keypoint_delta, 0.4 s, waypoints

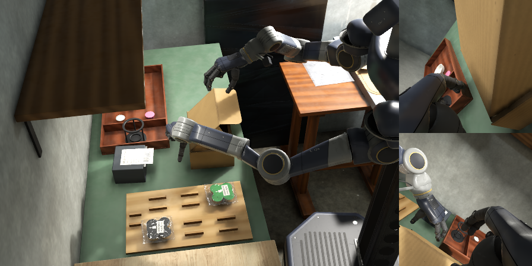R 24 987 1272, -35 92 -17, -91 -38 -16, 56, tips 15 11 124, 24 83 125, 6 83 125, -10 41 66, -22 39 60. L -123 1159 1166, -21 97 7, 7 9 -99, 96, tips 15 12 123, 23 -105 125, 6 -106 125, -10 -40 66, -21 -39 60. Base. Camera 1250, -3 69 73, 100 4 0

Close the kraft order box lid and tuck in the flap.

R489504485528501495512514510t500500500i500500500m500499500r500500500l501500500 L500500499500500505500500496i500500500m500500500r500500501l500500500 B500500500
